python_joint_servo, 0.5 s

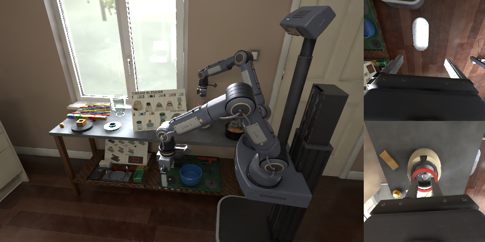R joints 27 23 -9 83 -15 63 -37, 423 -501 187, 0 0 -100, -13 99 0, 32. L joints 0 31 -4 93 -22 57 8, 493 264 159, 0 0 -100, 0 100 0, 110. Torso joints 430. Base. Camera 300 935 811, 17 -86 -48, -98 -19 0
right.servo_j([0.465, 0.402, -0.159, 1.455, -0.253, 1.098, -0.640])
right.gripper.move(0.032)
left.servo_j([0.005, 0.537, -0.073, 1.624, -0.375, 0.992, 0.142])
left.gripper.move(0.110)
torso.move(0.430)
base.move(0.000, 0.000, 0.000)

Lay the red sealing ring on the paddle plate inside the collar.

right.servo_j([0.480, 0.432, -0.160, 1.478, -0.249, 1.042, -0.643])
right.gripper.move(0.035)
base.move(0.000, 0.000, 0.001)
